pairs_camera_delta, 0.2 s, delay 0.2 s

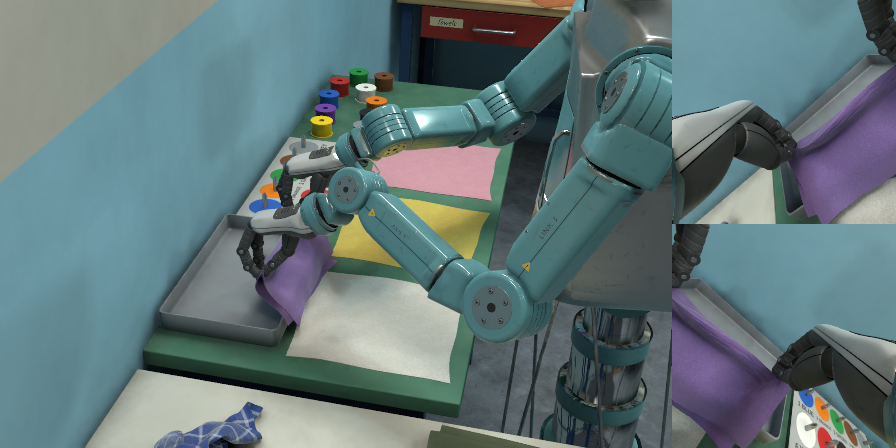R -69 -23 1693, -26 81 53, -94 -34 6, 0, tips 12 49 121, 22 50 124, 3 56 126. L -113 69 1530, -26 81 52, 94 35 -6, 0, tips 15 -43 123, 23 -53 126, 4 -54 124. Base. Camera 917, 2 -87 -49

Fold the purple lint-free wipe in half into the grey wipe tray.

R: position x=-32 y=+15 z=+17 rotation rx=+0.0 ry=-0.1 rz=+0.2 thumb thumb_x=+5 thumb_y=+12 thumb_z=-5 index index_x=-2 index_y=-9 index_z=-5 middle middle_x=+1 middle_y=-10 middle_z=-5 | L: position x=-32 y=+15 z=+16 rotation rx=+0.5 ry=-0.2 rz=+0.4 thumb thumb_x=+2 thumb_y=-16 thumb_z=-7 index index_x=-3 index_y=+14 index_z=-6 middle middle_x=+0 middle_y=+4 middle_z=-2 | base forward=+0 left=+0 turn_left=+0.0
